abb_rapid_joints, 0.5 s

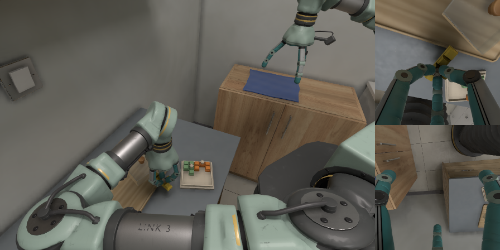R joints 119 48 -94 103 -113 129 101, 448 -258 1141, 0 0 -100, 0 100 0, 142, tips 0 -82 147, 71 41 147, -71 41 147. L joints 73 56 -75 122 -137 116 18, 414 267 901, 1 -1 -100, 99 -14 1, 9, tips 0 11 146, 11 -6 146, -12 -7 146. Torso joints 355. Base. Camera 45 428 1453, 64 -42 -64, -53 -85 3
T_ROB_R: MoveAbsJ [118.9,48.2,-93.7,103.1,-113.3,129.0,100.8], vmax, fine, tool0;
T_ROB_R: g_MoveTo 142.1;
T_ROB_R: Set_thumb [0.0,-81.8,146.7];
T_ROB_R: Set_index [70.7,40.7,146.7];
T_ROB_R: Set_middle [-70.7,40.7,146.7];
T_ROB_L: MoveAbsJ [72.5,56.3,-75.2,122.0,-137.4,115.9,17.5], vmax, fine, tool0;
T_ROB_L: g_MoveTo 9.2;
T_ROB_L: Set_thumb [0.0,11.5,146.2];
T_ROB_L: Set_index [11.4,-6.2,146.1];
T_ROB_L: Set_middle [-11.6,-6.6,146.3];
Set_torso [354.8];
Set_base [0.0,0.0,0.0];

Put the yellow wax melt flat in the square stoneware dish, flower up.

T_ROB_R: MoveAbsJ [118.9,48.2,-93.6,103.2,-113.2,129.0,100.9], vmax, fine, tool0;
T_ROB_L: MoveAbsJ [68.5,37.5,-72.1,129.2,-149.1,130.4,72.6], vmax, fine, tool0;
T_ROB_L: g_MoveTo 0.0;
T_ROB_L: Set_thumb [0.0,6.8,144.1];
T_ROB_L: Set_index [4.7,-2.9,142.9];
T_ROB_L: Set_middle [-5.2,-3.1,143.2];
Set_base [0.0,-0.2,0.0];
